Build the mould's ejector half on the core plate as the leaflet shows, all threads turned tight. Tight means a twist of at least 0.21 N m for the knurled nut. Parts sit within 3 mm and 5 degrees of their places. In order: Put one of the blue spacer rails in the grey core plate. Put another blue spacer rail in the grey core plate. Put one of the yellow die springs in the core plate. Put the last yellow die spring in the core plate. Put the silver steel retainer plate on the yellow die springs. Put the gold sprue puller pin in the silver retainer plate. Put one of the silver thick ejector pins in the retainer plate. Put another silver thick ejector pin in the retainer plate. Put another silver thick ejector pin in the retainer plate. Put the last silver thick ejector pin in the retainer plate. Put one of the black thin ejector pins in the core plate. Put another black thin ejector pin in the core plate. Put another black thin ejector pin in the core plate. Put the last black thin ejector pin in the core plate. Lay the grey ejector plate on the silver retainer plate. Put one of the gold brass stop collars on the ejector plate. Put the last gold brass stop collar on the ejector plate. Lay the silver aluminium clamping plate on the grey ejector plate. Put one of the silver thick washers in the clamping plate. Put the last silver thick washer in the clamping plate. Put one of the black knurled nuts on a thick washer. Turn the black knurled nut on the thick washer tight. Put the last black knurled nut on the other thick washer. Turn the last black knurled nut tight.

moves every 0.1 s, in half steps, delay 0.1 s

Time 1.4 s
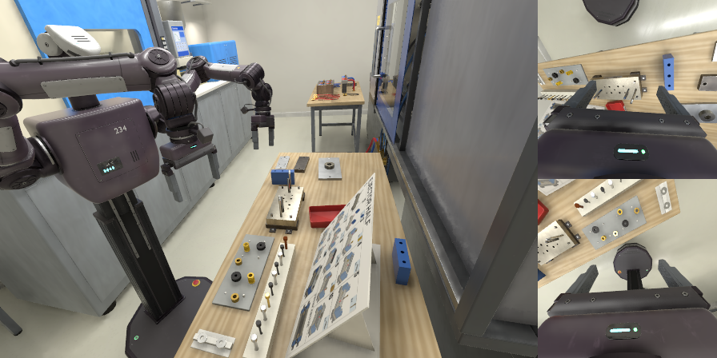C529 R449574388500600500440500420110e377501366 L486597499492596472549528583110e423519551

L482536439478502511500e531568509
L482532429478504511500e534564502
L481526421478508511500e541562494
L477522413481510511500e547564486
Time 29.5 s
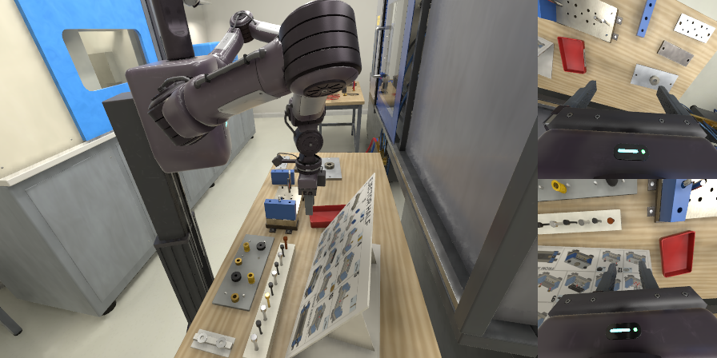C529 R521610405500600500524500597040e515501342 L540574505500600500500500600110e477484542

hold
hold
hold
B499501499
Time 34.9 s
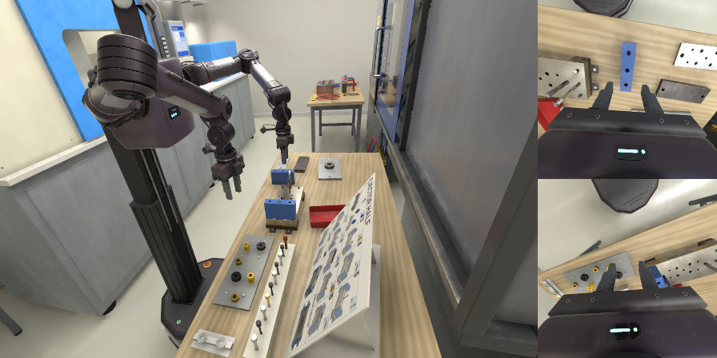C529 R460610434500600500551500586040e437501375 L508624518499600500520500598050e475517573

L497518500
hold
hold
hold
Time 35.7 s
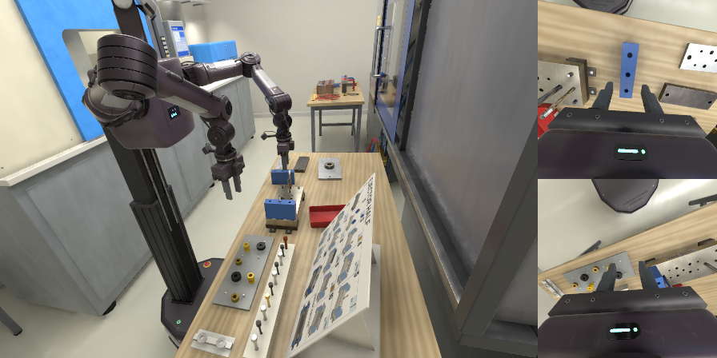C529 R460610434500600500551500586040e437501375 L508630517500600500519500598050e476520572

L497548500
L497552498e504542488
L498550499
R497498500 L499540502
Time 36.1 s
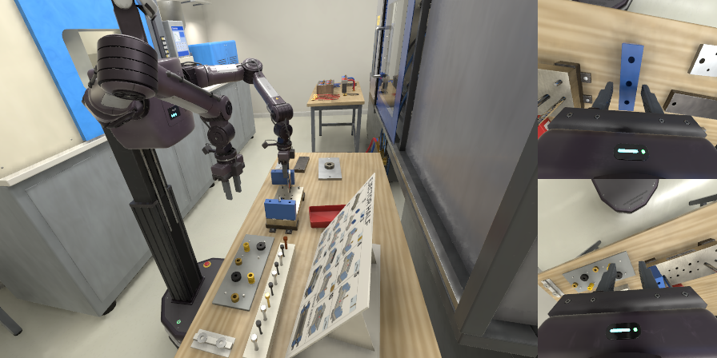C529 R460610434500600500551500586040e437501375 L508641517499600500519500598050e477527570

L497524500
L496510499
hold
hold
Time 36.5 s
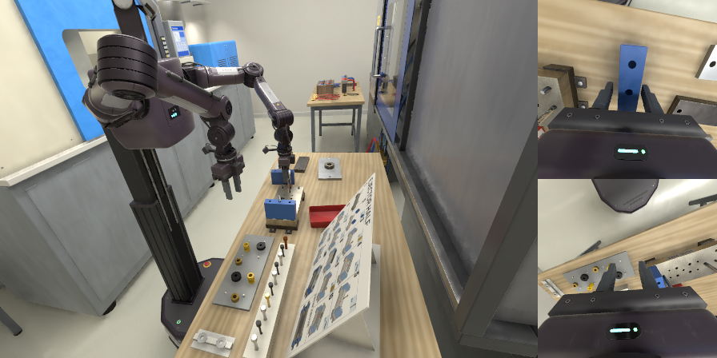C529 R460609434500600500551500586040e436501375 L508646517500600500520500598050e478531568

hold
L499498502498500499460
L499498502500500500460
L497498500500500500460
L498498499
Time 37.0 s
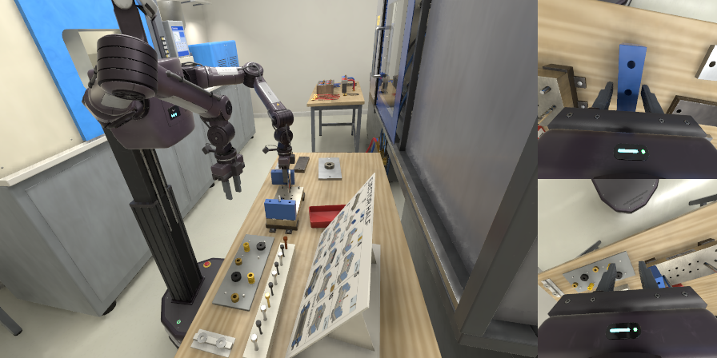C529 R460609434500600500551500586040e436501375 L508646517500600500520500598043e478531569

L498498499501500498464
hold
hold
hold
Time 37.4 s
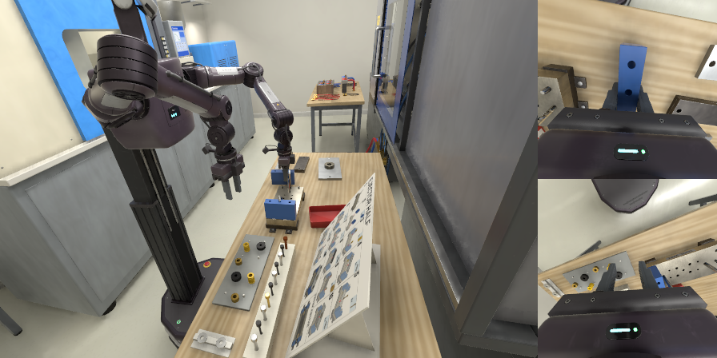C529 R460610434500600500551500586040e436501375 L508646517500600500520500598028e478531568

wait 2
L498484499
L498468496
L502442484
L504420470499502502500
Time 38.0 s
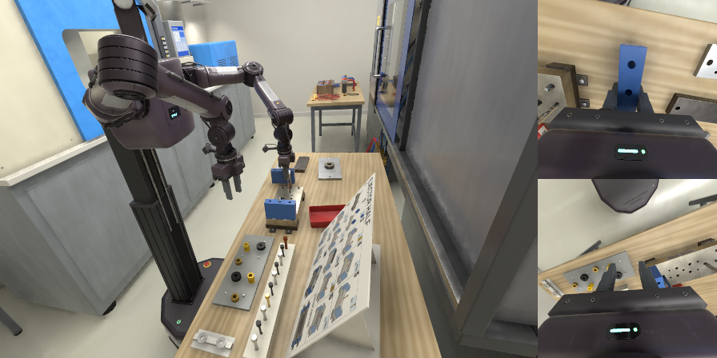C529 R460610434500600500551500586040e436501375 L508643517501600500519500598028e477530569

L506412454e510458477
L509414443500502500500
L510416439502504501500
L511416437
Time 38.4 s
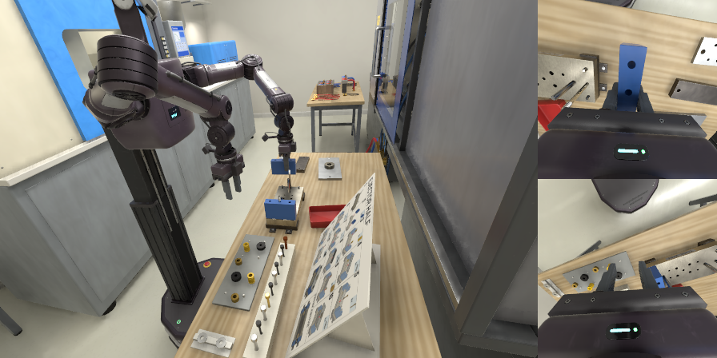C529 R460610434500600500551500586040e436501375 L510626508500600500521500598028e479522566

L510418436500502500500
L510424436e512468443
L510440439500504500500e510472442
L509460446e508480445
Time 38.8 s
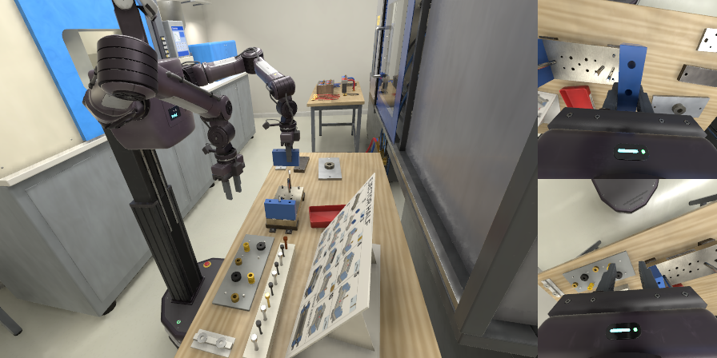C529 R460609434500600500551500586040e436501375 L513609493500600500523500597028e481514556

L504486463
L502506481
L499514494
L499510502
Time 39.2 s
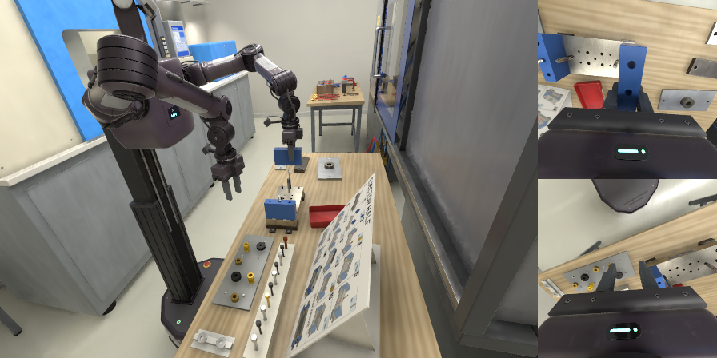C529 R460610433500600500551500586040e437501375 L515605484500600500524500597028e483513547

L498504503
hold
hold
hold
hold
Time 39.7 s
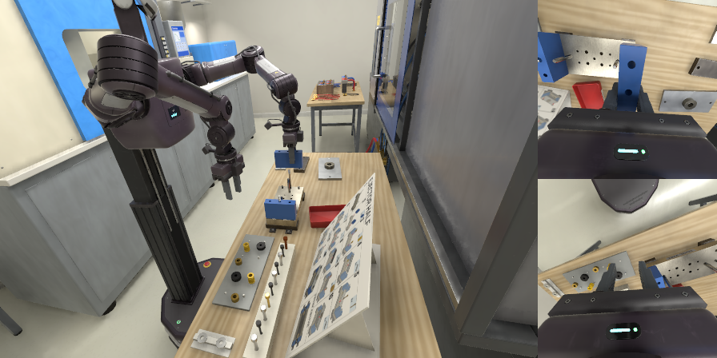C529 R460610434500600500551500586040e436501375 L515607484500600500524500597028e483514547

hold
L496494505
hold
hold
hold
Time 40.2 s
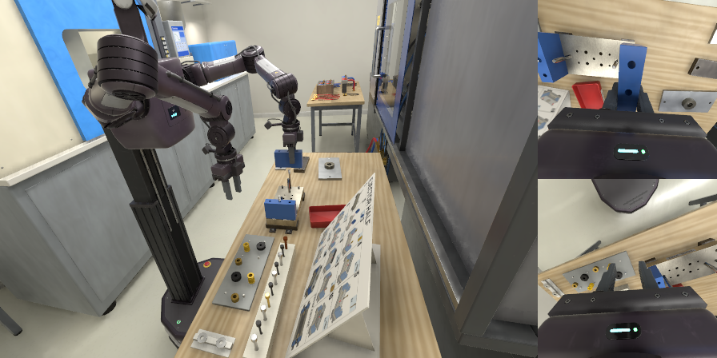C529 R460610434500600500551500586040e436501375 L515607485500600500524500597028e483514547

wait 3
L496506499
L494516498500502503500
L494514501
L496506502
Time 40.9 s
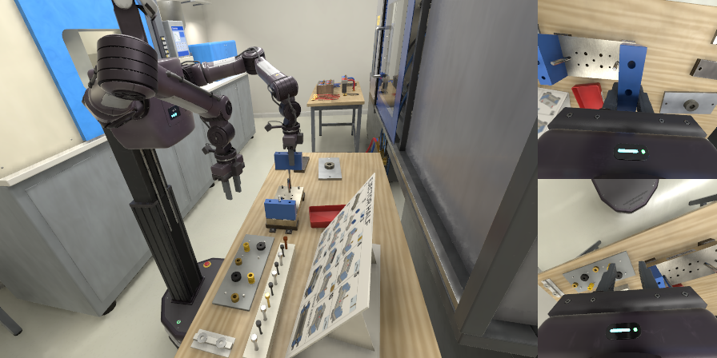C529 R460610434500600500551500586040e436501375 L514610484499600500525500597028e483515547

L499502502
L497502500
L496502502
L496502502
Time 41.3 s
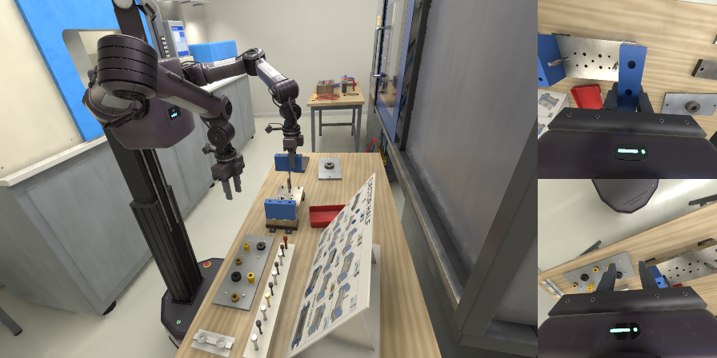C529 R460610434500600500551500586040e436501375 L514612484499600500525500597028e483516546

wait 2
L497496500
hold
L496498502
L498506503
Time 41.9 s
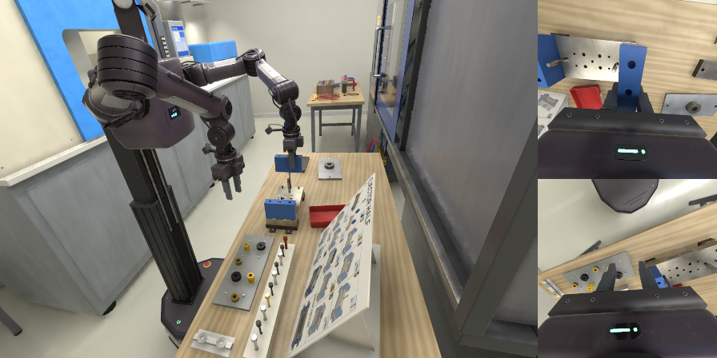C529 R460610434500600500551500586040e436501375 L514613484499600500525500597028e483517546

L498520503
L497536500
L497546500
L497550500
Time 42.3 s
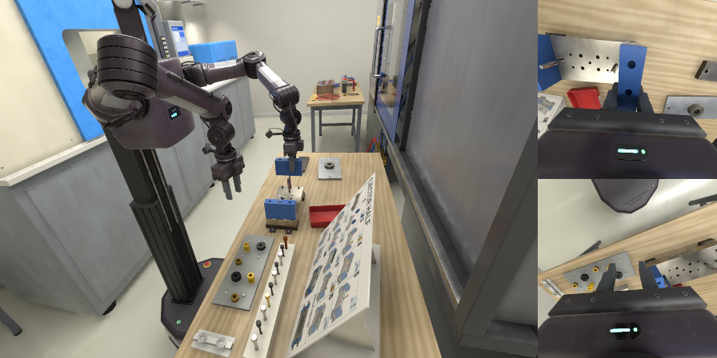C529 R460610434500600500551500586040e436501375 L514618484499600500525500597028e484520545

L498550503e504526482
L498548503e502524481
L497540500
L497524500
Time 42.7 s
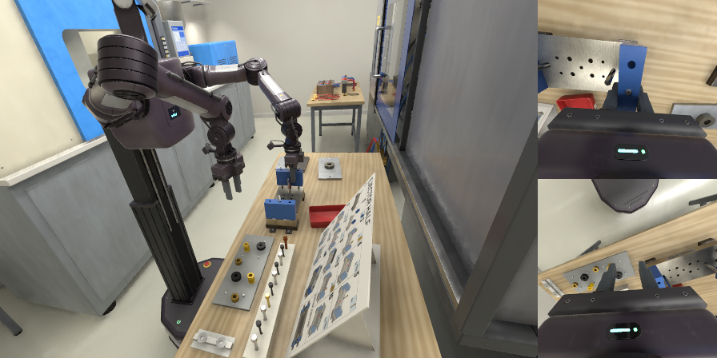C529 R460610434500600500551500586040e436501375 L514630485499600500525500597028e484526543

L498512503
hold
hold
hold
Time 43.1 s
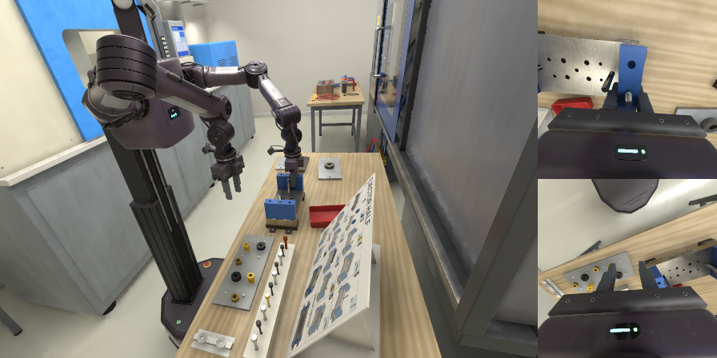C529 R460609434500600500551500586040e436501375 L514634484500600500525500597028e484529542

L499496502500500500500
hold
hold
hold
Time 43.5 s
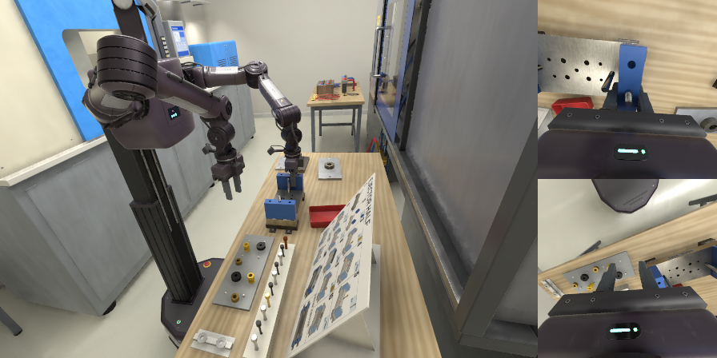C529 R460610434500600500551500586040e436501375 L514634484500600500525500597028e484528542

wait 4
R499498502500500500494 L497496500500500500512
L497498500
hold
hold
R497500500
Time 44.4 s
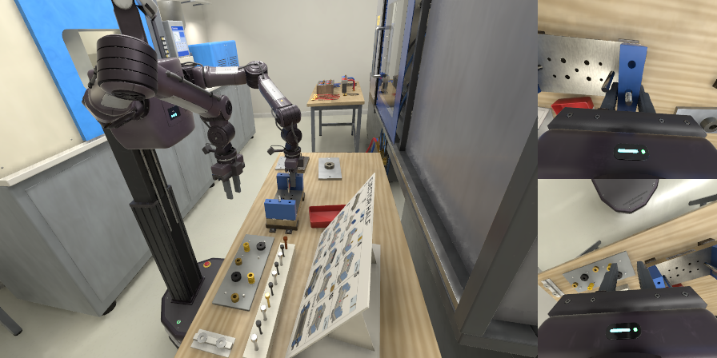C529 R460609434500600500551500586034e436501375 L514634484500600500525500597038e484528542

hold
hold
R499504494 L498490503
R502512484 L498476503
R509526466e484540469 L498450503
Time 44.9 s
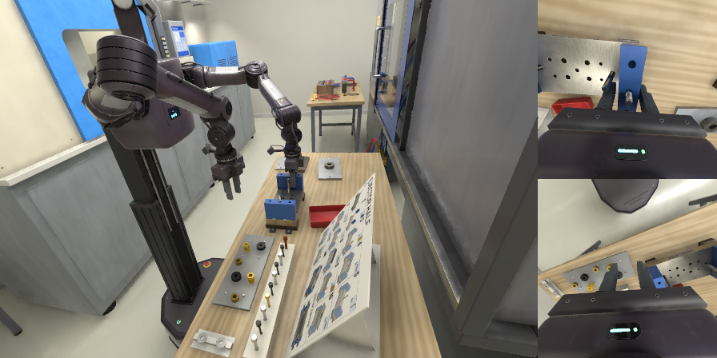C529 R460610433500600500551500586034e436502375 L514633484499600500525500597040e484528542

R514542447500498500500e470572451 L496422505500498500500
R516554431e463576453 L495416519
R517558424500498500500e461556462 L495430539
R516558431e469552475 L493462566
